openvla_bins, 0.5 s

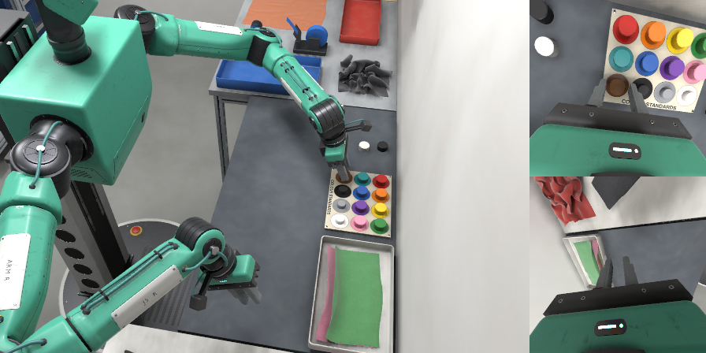R -30 252 1031, 42 65 63, -89 17 43, 20. L 230 -18 1417, 34 67 66, -19 73 -65, 41. Base. Camera 1092, 0 -66 -75

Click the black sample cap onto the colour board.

128 128 128 128 128 128 46 141 108 125 128 128 128 96 128 128 128
